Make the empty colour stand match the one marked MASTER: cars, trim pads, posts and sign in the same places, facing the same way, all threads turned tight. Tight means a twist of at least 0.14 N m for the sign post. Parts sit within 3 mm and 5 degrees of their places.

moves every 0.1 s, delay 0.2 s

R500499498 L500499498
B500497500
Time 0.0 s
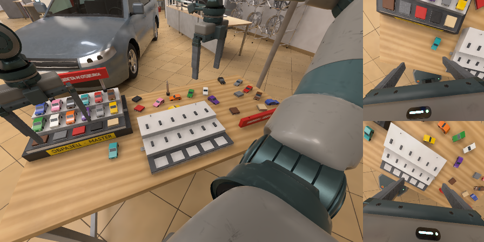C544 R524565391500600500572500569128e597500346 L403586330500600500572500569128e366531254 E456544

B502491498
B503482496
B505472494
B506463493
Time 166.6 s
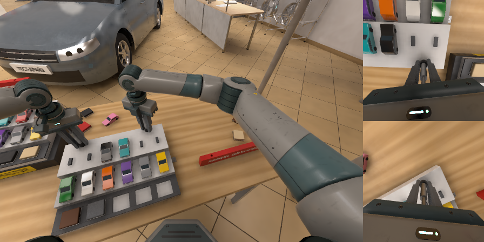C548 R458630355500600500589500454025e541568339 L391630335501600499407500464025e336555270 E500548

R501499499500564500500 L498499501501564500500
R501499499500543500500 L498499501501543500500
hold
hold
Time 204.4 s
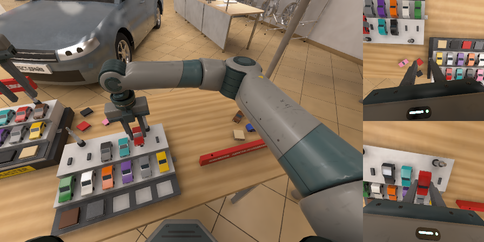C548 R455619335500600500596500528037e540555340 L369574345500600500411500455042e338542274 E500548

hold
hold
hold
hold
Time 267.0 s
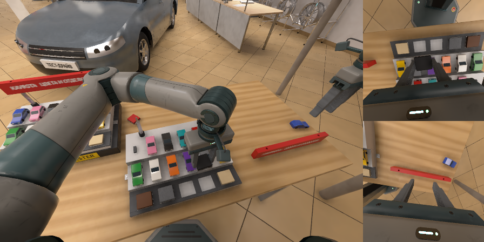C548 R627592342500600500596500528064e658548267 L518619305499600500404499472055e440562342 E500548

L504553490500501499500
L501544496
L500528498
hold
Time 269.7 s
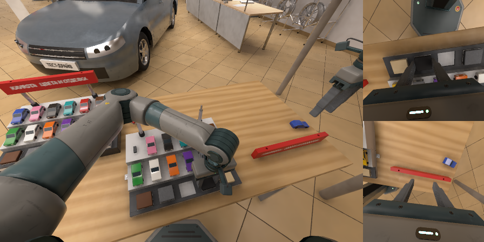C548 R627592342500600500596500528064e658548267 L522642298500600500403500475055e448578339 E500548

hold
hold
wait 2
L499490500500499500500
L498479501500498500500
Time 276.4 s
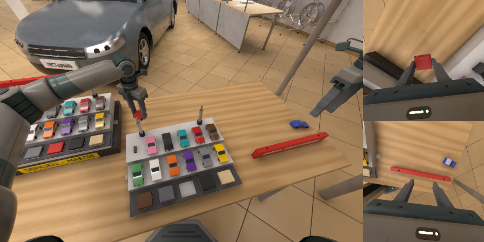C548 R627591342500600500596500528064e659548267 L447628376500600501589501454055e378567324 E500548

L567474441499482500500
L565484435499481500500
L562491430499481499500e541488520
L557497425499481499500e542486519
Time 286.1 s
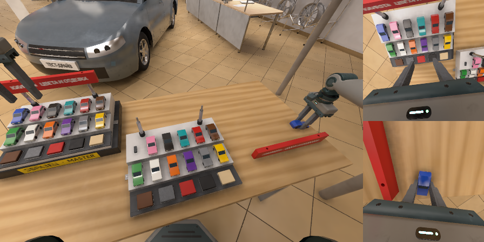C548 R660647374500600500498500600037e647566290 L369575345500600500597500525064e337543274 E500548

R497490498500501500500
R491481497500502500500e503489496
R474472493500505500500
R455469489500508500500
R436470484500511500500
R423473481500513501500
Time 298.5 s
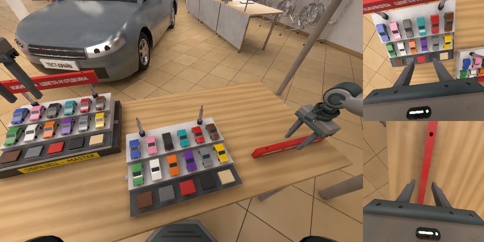C548 R626638339500600500476500597056e660557263 L369575345500600500597500525064e337543274 E500548

hold
hold
R500499499500500500460
R500499499500500500460
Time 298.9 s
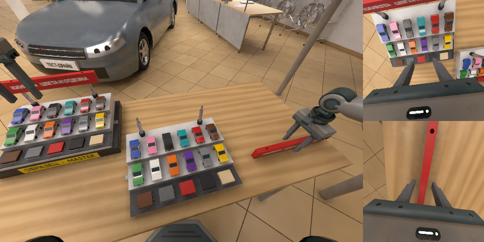C548 R626641339500600500476500597056e660558263 L369575345500600500597500525064e337543274 E500548

R500499499500500500460
R500499499500500500478
hold
hold
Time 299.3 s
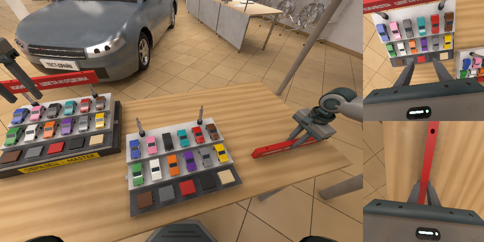C548 R626641339500600500476500597022e660558263 L369575345500600500597500525064e337543274 E500548

R498491499
R493481500
R480467502
R465458503
R448453505
R436452507
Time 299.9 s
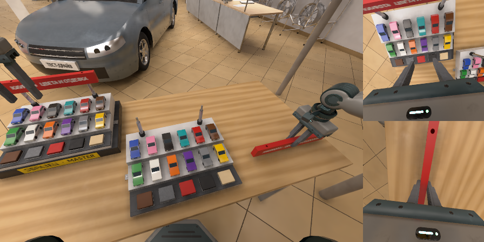C548 R623635340500600500476500597022e660557263 L369575345500600500597500525064e337543274 E500548

R428453508e482491548
R424454508e476488556
R422457508
R421460508
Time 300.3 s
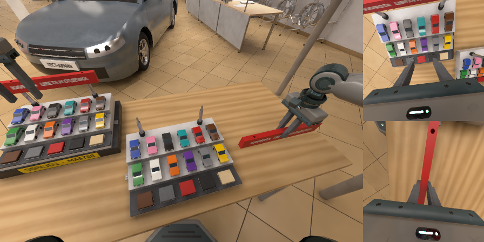C548 R603621342500600500476500597022e657556274 L369575345500600500597500525064e337543274 E500548

R419463508
R418466508
R417468508
R417469508500499501500e444483561
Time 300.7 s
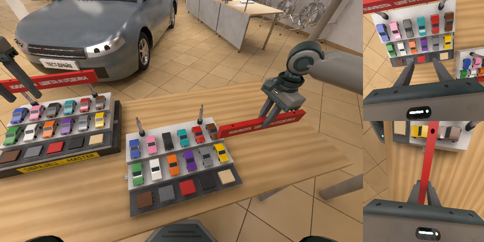C548 R578608346501600500476500597022e647551293 L369574345500600500597500525064e337543274 E500548

R417469508e439480558
R417469508e435478554
R416470508e429479551
R416471508e426479546
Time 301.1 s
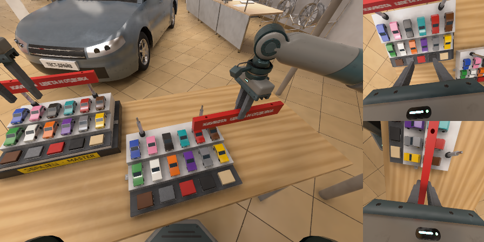C548 R552599349500600500476500597022e631547312 L369575345500600500597500525064e337543274 E500548

R415475508e424481541
R415480508e421483536
R414486508e419487531
R415490509e418490526
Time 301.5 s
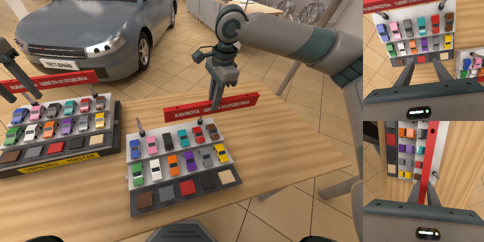C548 R525591352500600499476501597022e608540328 L369575345500600500597500525064e338543274 E500548

R420497508e423495520
R430503507e430500515
R449512505e449507510
R468517503e468510506
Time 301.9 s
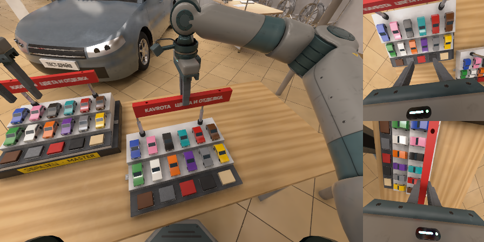C548 R499588355501600499476501597022e583535337 L369575345500600500597500525064e338543274 E500548

R484515501
hold
hold
hold
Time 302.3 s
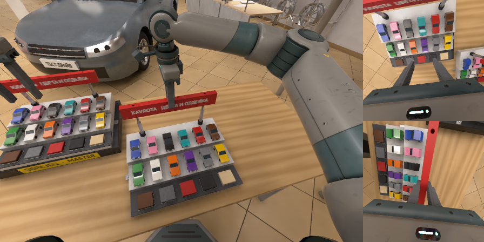C548 R488593357500600500476500597022e571537340 L369575345500600500597500525064e338543274 E500548

hold
hold
hold
hold
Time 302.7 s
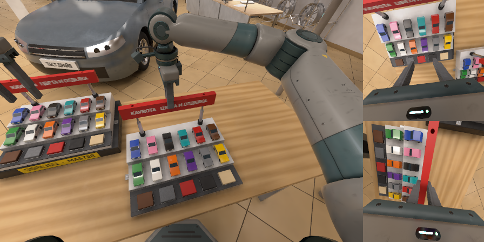C548 R487593357500600500476500597022e570538340 L369575345500600500597500525064e338543274 E500548

R503498499
hold
R503498498
hold
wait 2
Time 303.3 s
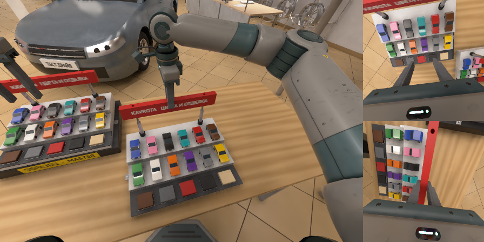C548 R488593357500600500476500597022e570538340 L369575345500600500597500525064e338543274 E500548

R501499499
R501499500500499500500
R501501500
R501502500
R501504499
R501505499
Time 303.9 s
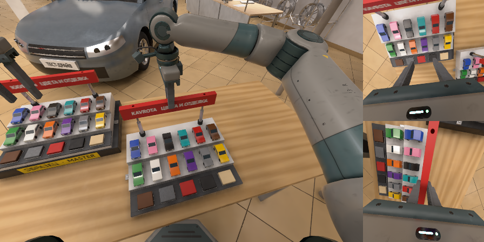C548 R488594357500600500475500597022e570538340 L369575345500600500597500525064e338543274 E500548

R501506499
R501507499
R501507499
R501507499
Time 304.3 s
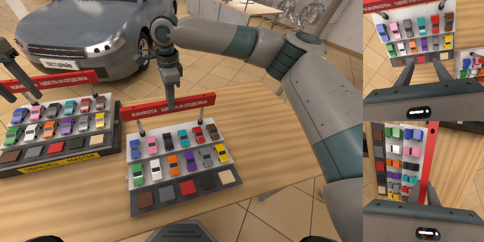C548 R488596357500600500475500597022e570539340 L369575345500600500597500525064e338543274 E500548

R501506499
R501506499
R501506498
R501506498
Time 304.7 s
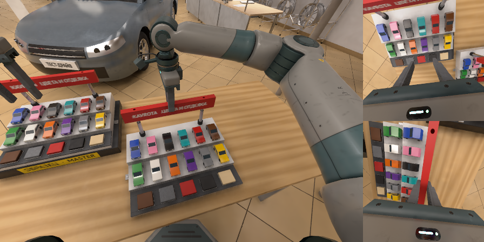C548 R488598357500600500475500597022e571541340 L369575345500600500597500525064e338543274 E500548

R501506499
R501506499
R501504499
hold
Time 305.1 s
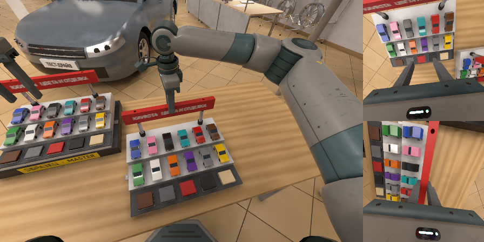C548 R488601357500600500475500597022e571543340 L369575345500600500597500525064e338543274 E500548

hold
hold
R501499499500500500523
hold
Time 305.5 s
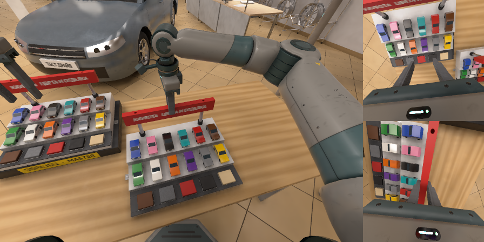C548 R488602357500600500475500597022e571544340 L369575345500600500597500525064e338543274 E500548

hold
hold
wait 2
R501490499
R501478499
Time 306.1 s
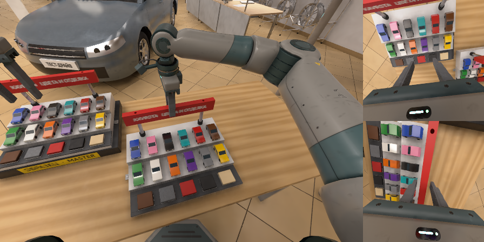C548 R488602357500600500475500597045e571543341 L369575345500600500597500525064e338543274 E500548

R504460499
R510448498
R527447496e520467493
R546454494e540461487
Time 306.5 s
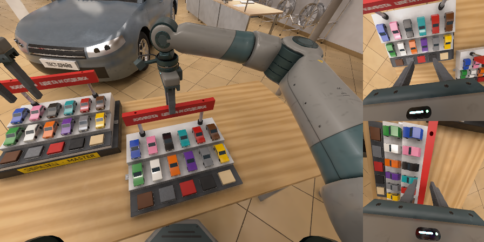C548 R488597357500600500475500597045e570541340 L369575345500600500597500525064e338543274 E500548

R566464493e559467482
R578471491e570477477
R581477491e571488475
R576480491e565493474
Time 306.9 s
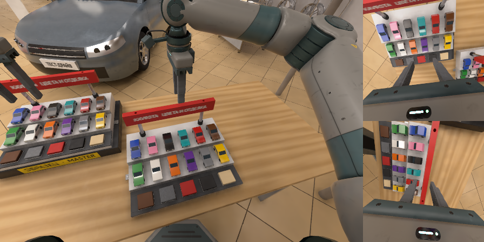C548 R499582356500600500475500597045e581529337 L369575345500600500597500525064e338543274 E500548

R562484492e552492476
R547488494e539487478
R529493496e523488485
hold
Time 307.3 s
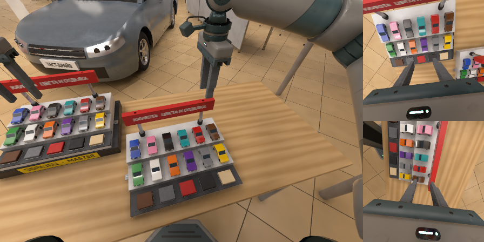C548 R522575354499600500475500597045e602525328 L369575345500600500597500525064e337543274 E500548

hold
hold
hold
hold
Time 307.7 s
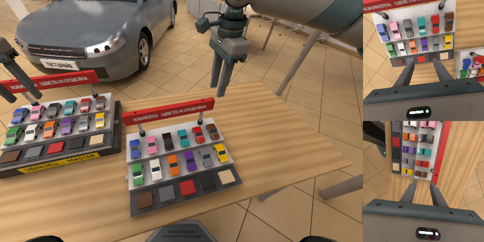C548 R529574353500600500475500597045e608522325 L369575345500600500597500525064e338543274 E500548

R501499498
hold
hold
hold
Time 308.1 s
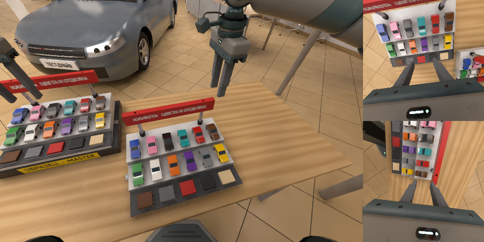C548 R530574353500600500475500597045e608522324 L369575345500600500597500525064e338543274 E500548

hold
hold
hold
hold
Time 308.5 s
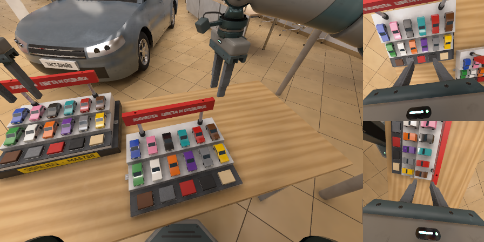C548 R530574353500600500475500597045e608522324 L369575345500600500597500525064e338543274 E500548

done
